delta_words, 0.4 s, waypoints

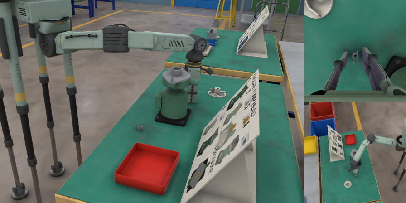R 194 566 1211, 0 100 -1, -7 -1 -100, 39. Base. Camera 585, 1 44 90, 100 -3 0

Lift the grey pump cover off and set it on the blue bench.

R up 11 open 25 B500500500
